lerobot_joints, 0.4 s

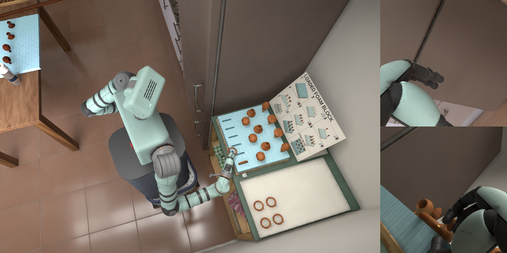R joints -15 24 4 105 -67 50 67, 386 -248 884, 65 54 -53, 40 34 85, 11, tips 14 23 90, 14 56 91, 5 36 62. L joints -57 17 0 109 6 0 -6, 82 384 692, 17 29 -94, -98 8 -16, 81, tips 13 10 103, 18 -89 104, 3 -90 105. Torso joints 286. Base. Camera 24 -556 2216, 15 39 -91, 90 -43 -3
{"right_j1.pos": -15.0, "right_j2.pos": 23.8, "right_j3.pos": 4.5, "right_j4.pos": 105.4, "right_j5.pos": -67.4, "right_j6.pos": 49.8, "right_j7.pos": 66.6, "right_grip.pos": 14, "right_thumb_x.pos": 14.0, "right_thumb_y.pos": 22.6, "right_thumb_z.pos": 90.3, "right_index_x.pos": 14.4, "right_index_y.pos": 56.0, "right_index_z.pos": 91.4, "right_middle_x.pos": 5.5, "right_middle_y.pos": 36.4, "right_middle_z.pos": 61.9, "left_j1.pos": -57.2, "left_j2.pos": 17.3, "left_j3.pos": 0.1, "left_j4.pos": 108.8, "left_j5.pos": 5.8, "left_j6.pos": -0.3, "left_j7.pos": -5.6, "left_grip.pos": 100, "left_thumb_x.pos": 12.8, "left_thumb_y.pos": 10.3, "left_thumb_z.pos": 103.3, "left_index_x.pos": 17.8, "left_index_y.pos": -89.0, "left_index_z.pos": 104.3, "left_middle_x.pos": 3.4, "left_middle_y.pos": -89.5, "left_middle_z.pos": 105.2, "t1.pos": 286.3, "forward.pos": 0.0, "left.pos": 0.0, "turn_left.pos": 0.0}

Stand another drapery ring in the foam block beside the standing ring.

{"right_j1.pos": -14.7, "right_j2.pos": 24.0, "right_j3.pos": 4.5, "right_j4.pos": 105.2, "right_j5.pos": -67.4, "right_j6.pos": 49.8, "right_j7.pos": 66.7, "right_grip.pos": 14, "right_thumb_x.pos": 13.9, "right_thumb_y.pos": 22.0, "right_thumb_z.pos": 90.4, "right_index_x.pos": 14.5, "right_index_y.pos": 56.3, "right_index_z.pos": 91.6, "right_middle_x.pos": 5.5, "right_middle_y.pos": 36.4, "right_middle_z.pos": 62.0, "left_j1.pos": -57.2, "left_j2.pos": 17.3, "left_j3.pos": 0.1, "left_j4.pos": 108.8, "left_j5.pos": 5.8, "left_j6.pos": -0.3, "left_j7.pos": -5.6, "left_grip.pos": 100, "left_thumb_x.pos": 12.8, "left_thumb_y.pos": 10.3, "left_thumb_z.pos": 103.3, "left_index_x.pos": 17.8, "left_index_y.pos": -89.0, "left_index_z.pos": 104.3, "left_middle_x.pos": 3.4, "left_middle_y.pos": -89.5, "left_middle_z.pos": 105.3, "t1.pos": 286.3, "forward.pos": -0.1, "left.pos": 0.0, "turn_left.pos": 0.0}
